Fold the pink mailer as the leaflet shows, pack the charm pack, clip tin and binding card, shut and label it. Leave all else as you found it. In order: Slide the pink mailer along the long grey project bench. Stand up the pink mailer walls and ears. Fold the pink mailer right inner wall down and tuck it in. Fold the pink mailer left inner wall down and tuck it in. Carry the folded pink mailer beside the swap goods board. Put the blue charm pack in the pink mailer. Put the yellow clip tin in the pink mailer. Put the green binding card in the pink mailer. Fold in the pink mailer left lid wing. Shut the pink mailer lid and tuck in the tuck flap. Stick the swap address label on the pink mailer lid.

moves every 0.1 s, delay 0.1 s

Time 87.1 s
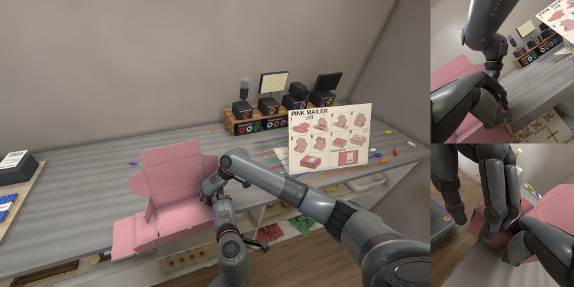C540 R496662351502600501407502464005t517538623i525559624m506559623r486561620e580604300 L511652335499585552518551416033t517479624i526428625m506429625r485426621e451628229

hold
L499507502r500503500
R500504500 L499508502r500504500
L499509502
L499511502r500505500
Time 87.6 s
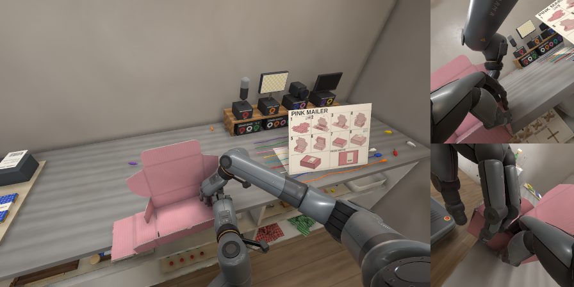C540 R496662351502600501407502464005t517538623i525559624m506559623r486561620e580604300 L511652335498585552518552416033t517479624i526428625m506429625r485426621e451628229

hold
L499512502
Lr501506500
L499511502r501507500
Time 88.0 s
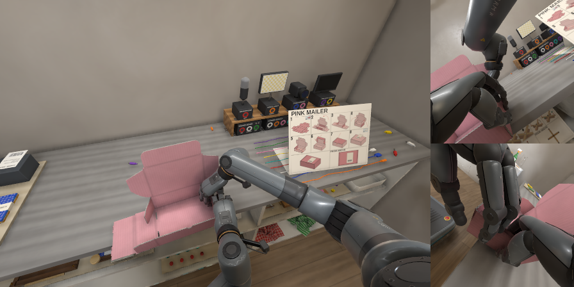C540 R496662351502600501407502464005t517538622i525559624m506559623r486561620e580604300 L511652335498585553518552417033t517479624i526428625m506429625r485425621e451628229

R500504500
Lr501508500
Rt501509498i500496499m500496499 L499510502t500503500i500497500m500496500r500505500
Rt500503499i500499499m500499499 L499503502t500507500i501492500m500492500r500500501
R500502500t500499500i500501500m500501500r500501500 L499495501t500507500r500499501
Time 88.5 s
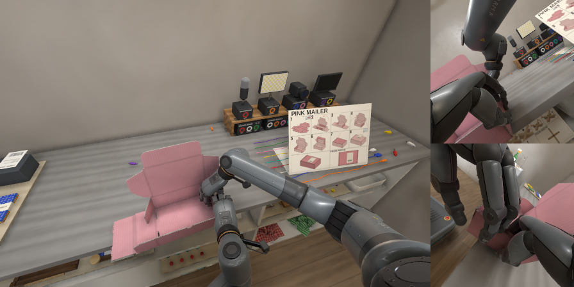C540 R496662351502600501407502464005t517537623i525559624m506559624r486561620e580604300 L511652335498585552518552416039t517481624i526425625m506425625r485425621e451628229

R500501500t500499500i500501500r500502500 L495484496r500498501
R499499500t500498500i500502500m500502500r500503500 L490474488499501499500r500496500
R499498499t500498500i500502500m500503500r500503500 L481476480498504500500r500496499e481502482
R499498499t500493500i501506500m500506500r499506500 L473484476496507501500e471501478
